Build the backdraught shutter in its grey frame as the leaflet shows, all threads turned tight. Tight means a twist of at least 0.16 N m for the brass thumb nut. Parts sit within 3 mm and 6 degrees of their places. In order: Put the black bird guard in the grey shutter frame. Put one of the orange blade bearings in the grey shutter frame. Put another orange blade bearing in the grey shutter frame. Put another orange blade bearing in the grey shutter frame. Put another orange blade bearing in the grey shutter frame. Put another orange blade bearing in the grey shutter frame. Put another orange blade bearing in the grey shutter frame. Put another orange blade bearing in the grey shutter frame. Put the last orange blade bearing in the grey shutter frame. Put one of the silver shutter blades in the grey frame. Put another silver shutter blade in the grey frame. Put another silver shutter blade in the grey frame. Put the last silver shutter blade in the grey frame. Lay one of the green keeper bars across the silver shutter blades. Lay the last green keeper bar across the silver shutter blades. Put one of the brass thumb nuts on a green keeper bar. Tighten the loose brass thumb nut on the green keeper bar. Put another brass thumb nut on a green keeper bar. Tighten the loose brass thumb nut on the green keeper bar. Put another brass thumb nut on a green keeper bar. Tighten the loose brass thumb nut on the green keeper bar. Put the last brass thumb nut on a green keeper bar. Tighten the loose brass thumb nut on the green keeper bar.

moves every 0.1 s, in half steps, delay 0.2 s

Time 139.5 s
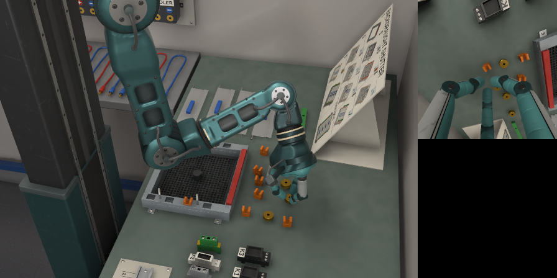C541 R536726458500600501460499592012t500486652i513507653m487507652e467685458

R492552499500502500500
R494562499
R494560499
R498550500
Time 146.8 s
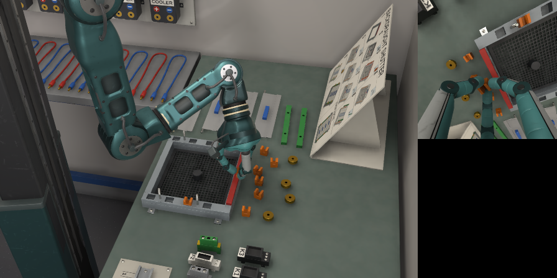C541 R506728480499600500465500594012t500484653i509505651m486508652e442685467

Rm505495497 B438500499
Rm505495497 B438500500
Ri500499499m505495497 B440500500
Ri500499499m505495497 B446500500
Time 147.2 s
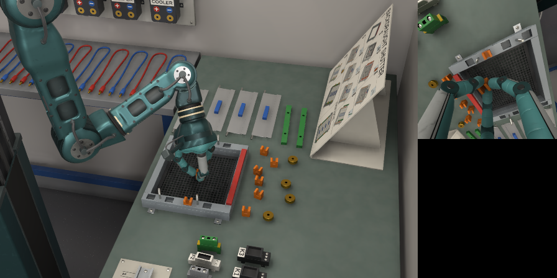C541 R480727479500600500466500594012t500484653i509505651m486508652e417685465

Ri500499500m505495498 B454500500
Ri500499500m505495497 B465500500
Ri500499500m505495497 B477500500
Ri500498500m505495497
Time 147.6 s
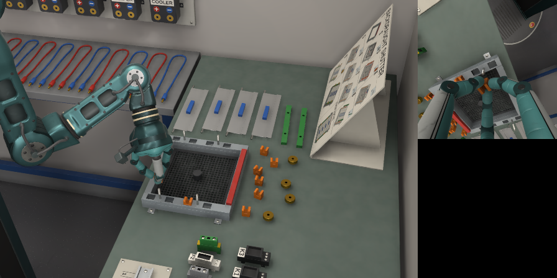C541 R455727478500600500466500594012t500484653i510506650m486508652e394685464

Ri500498500m505495497
Ri500498500m505495497
Ri500498499m505495497
Ri500498499m505495497
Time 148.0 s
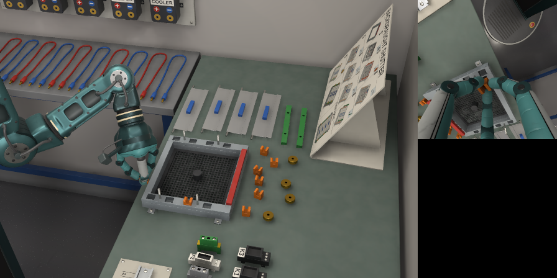C541 R450727477500600500466500594012t500484653i510506651m486508652e388685464

Ri500498499m505495497
Ri500499500m504495497
Ri500499500m504495497
Ri500499500m505495497
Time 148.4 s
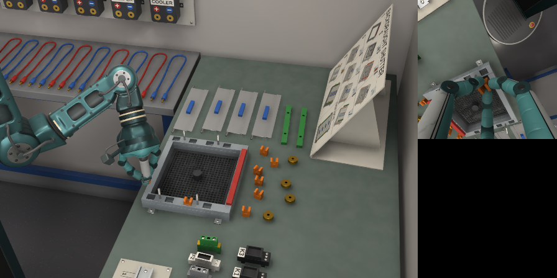C541 R450727477500600500466500594012t500484653i510506650m486508652e388685464

Ri500499500m505495497
Ri500499500m505495497
R500504500499504497500i500498500m505495498
R503510499497510497500i500498500m505495498
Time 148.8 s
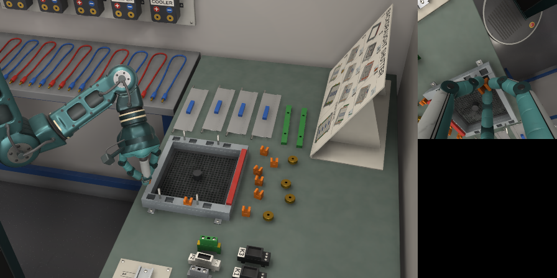C541 R451727477500600500466500594012t500485653i510506650m486508652e388685464

R504518500494514495500i500498500m504495498
R506526501493516492500i500498500m505495497
R506536501496512494500i500498499m505495497
R503540499i500498499m505495497
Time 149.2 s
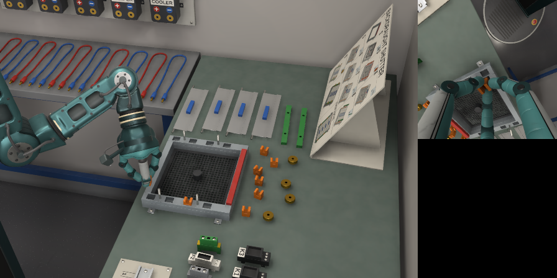C541 R451729477502600497472503596012t500485652i510506651m485508653e388685464

R498536499i500499499m504495497
R498530499i500499500m504495497
R500518500i500499500m504495497
Ri500499500m505495497
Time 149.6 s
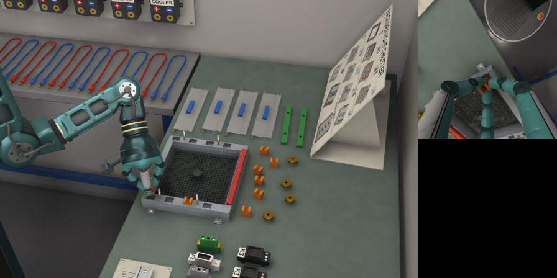C541 R452737477505600495477506597012t500485653i510506650m486508652e388685464

Ri500498500m505495498
R500500500i500498500m504495498
Ri500498500m504495498
R500504500499500502500i500499500m505494497
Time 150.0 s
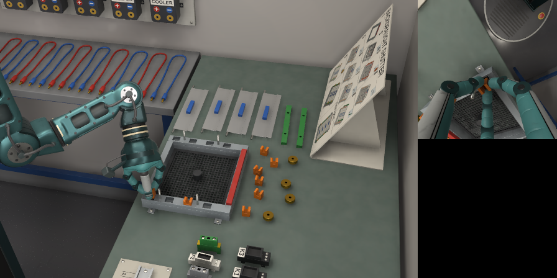C541 R452740477505600496477505597012t500485652i510506651m485508652e388685464

R500506500501500503500i500499499m505494497
R500508500i500499499m505494497
R500508500i500499499m505494497
Rt500505497i500498500m505494497
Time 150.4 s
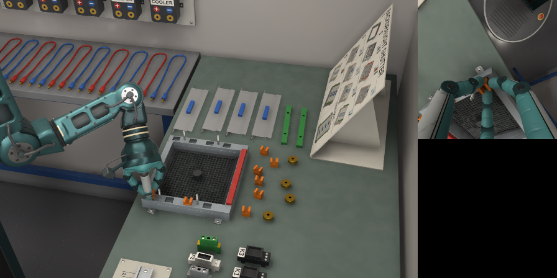C541 R452740477504600496477505597012t500485652i510506651m485508652e388685464

Ri499498500m505494497
Rt500506497i498497499m506493496
Rt500507497i498497498m506493496
Rt500505498i498498499m505494497
Rt500502499i500499500m502498499
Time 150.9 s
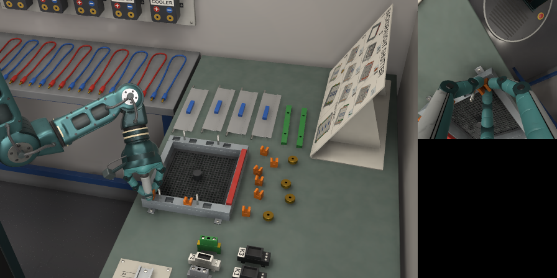C541 R452741477504600496477505597011t500485652i509505650m486508652e388685464

Rt500499500i501500500m499500500
Rt500499500i502501500m499501500
R500504500t500498500i502501500m498501500
Rt500498500i503501500
hold
Rt500499500
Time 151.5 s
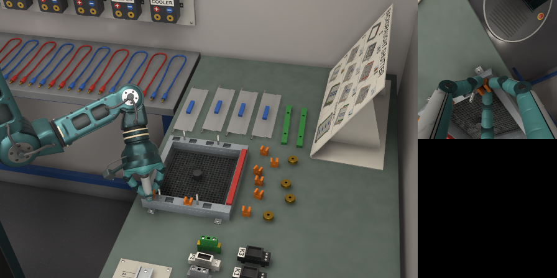C541 R452741477504600496477505597016t500483652i511506650m484509652e388685464

R500498500
R500486500502498501500
R503474499503498504500
R504476497505496504500i503502501
R505482498506494505500t500499500i504502501
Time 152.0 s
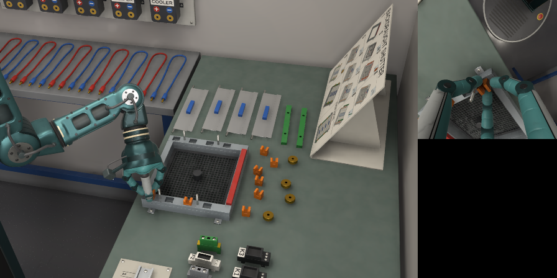C541 R452740477504600496476504597018t500481652i512507650m483510652e388685464

R504490497i504502502
R503496499501498503500
R500500500i502501501
hold
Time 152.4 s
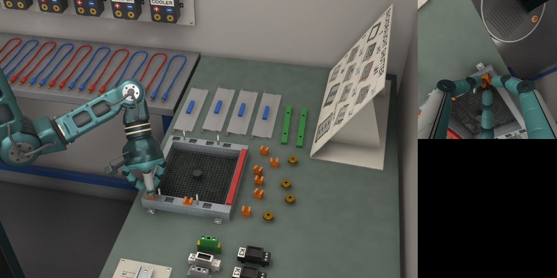C541 R452736477500600500473500596021t500481652i515509651m483510652e389685464

hold
hold
Rt500504500i496498500m503498500
hold
hold
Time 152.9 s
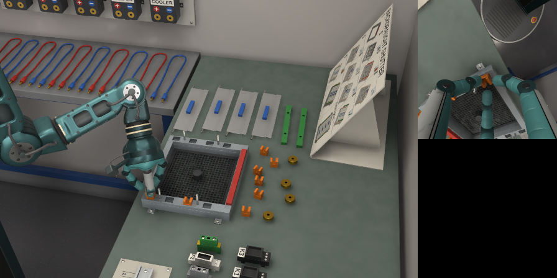C541 R452736477500600500473500596022t500480652i517510652m483510652e389685464

Rt500504500i496498500m503498500
Ri496498500m503498500
Rt500504500i496498500m503498500
Rt500504500i496498500m504498500
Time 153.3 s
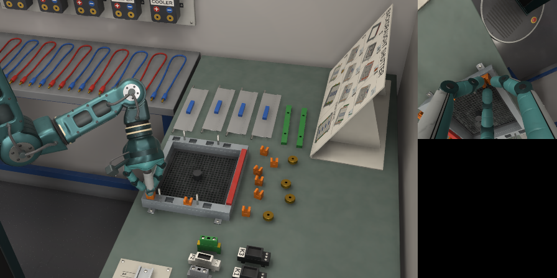C541 R452736477500600500473500596013t500485652i513507652m487508652e389685464

Rt500504500i496498500m504498500
Rt500504500i496498500m504498500
Rt500504500i495497500m504498500
Rt500504500m504498500
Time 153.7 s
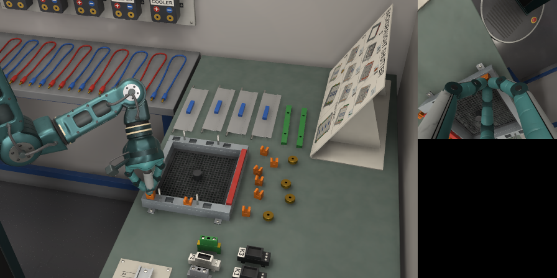C541 R452736477500600500473500596003t500490652i508505653m491505652e389685464

Rt500503500i498499499m503498500
R500504500t500504498i494496496m506497497
R499512502t500505498i493496496
R497518501501500498500
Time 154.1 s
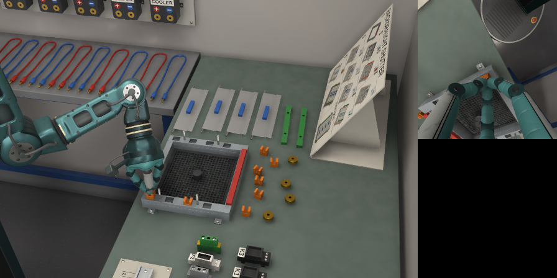C541 R452736477500600500473500596000t500492653i507504654m492504653e389685464

R497522501t500505498i492495496m507496496
R500524500t500507496i489494494m510494494
R503528499
R504530497
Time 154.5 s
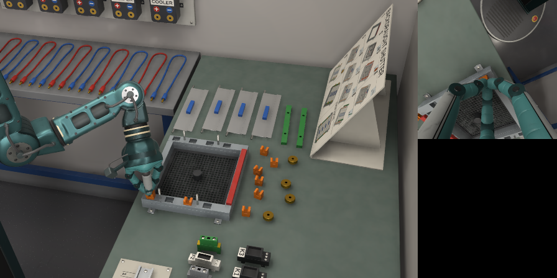C541 R452739477501600500473500596000t500493653i506504653m493504653e388685464

R502534496
R504536497
R510536498
R509534500
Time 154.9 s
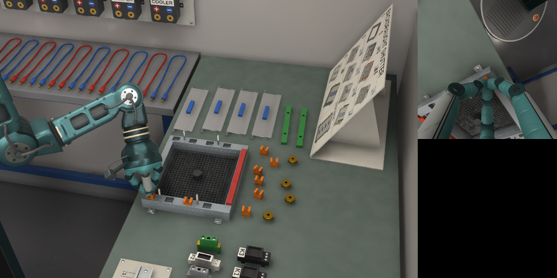C541 R452739477502600501473500596000t500493652i506504652m492504652e388685464

R505534504
R498534504
R495534497
R497534492
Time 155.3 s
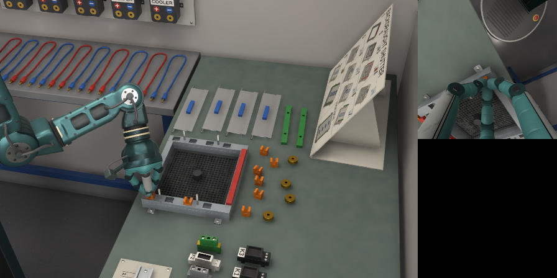C541 R452740477502600500473500596000t500493652i506503652m492504652e389685464

R502534490
R505526489
R507510494
R507490499
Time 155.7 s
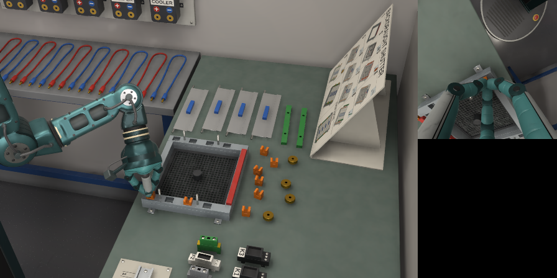C541 R451740477502600501472499596000t500493652i506503651m492505653e388685464

R507466499
R503450499
R497454501
R497468503
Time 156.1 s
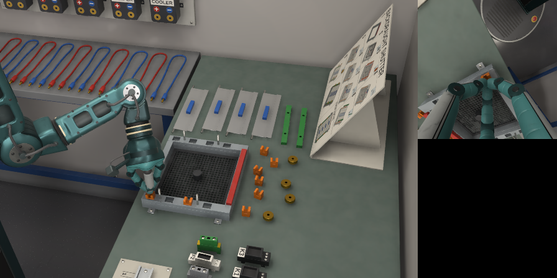C541 R453735477500600501473500596000t500493652i506503653m493504653e389686464

R500486500
hold
R503502499
Rt500505498i492495496m507496496
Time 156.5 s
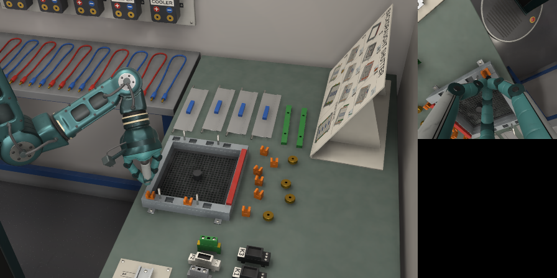C541 R452729477501600500473500596000t500493652i506503653m493504653e390685465

R497510501t500504498i494496497m505497497
R498530499i494497497
R501544498499500502500t500504498
R501546498m505497497
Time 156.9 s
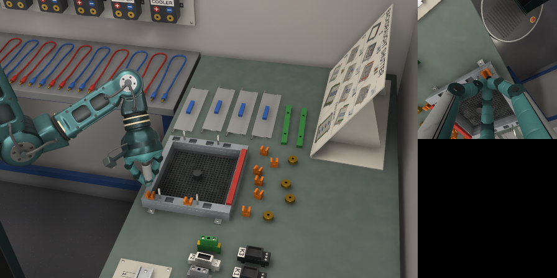C541 R452731477501600500473500596000t500492653i506504653m493504653e390685465

R503540499
R501532498t500503498i495497497
R500530500t500504498i493496496m506496497
R501536498t500507497i490494495m509495495
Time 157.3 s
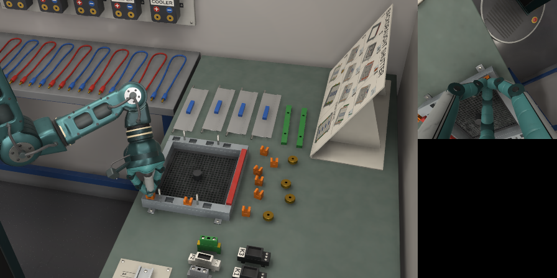C541 R453739477500600500473500596000t500493652i506504653m493504652e389685464

R503538499
R507538499m510495495
R508538502
R508504502500500500500
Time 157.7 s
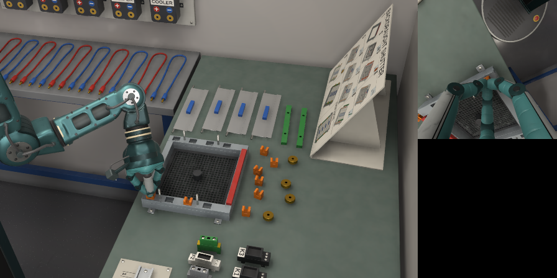C541 R453739477501600500473501596000t500493651i506503651m493504652e389685464

hold
hold
R500506500t500507497
Ri489494494
